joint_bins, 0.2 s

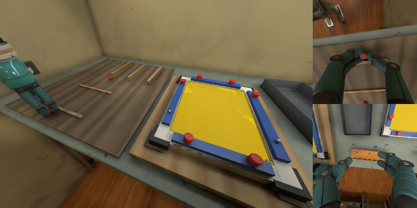R joints 87 108 -82 120 -76 79 -61, 334 -428 203, 0 0 -100, 1 -100 0, 60, tips 0 -39 145, 12 38 146, -12 38 146. L joints 47 88 -62 116 81 -66 -69, 347 385 24, 0 -1 -100, 35 94 -1, 6, tips 0 12 144, 12 -12 146, -12 -12 146. Torso joints 483. Base. Head 12 41. Camera 190 17 246, 74 15 -66, 20 -98 0

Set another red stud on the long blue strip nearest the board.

128 128 128 128 128 128 128 121 128 128 128 128 128 128 128 128 128 129 129 129 129 130 126 128 0 128 129 129 128 128 128 128 127 129 128 128 128 128 128 128
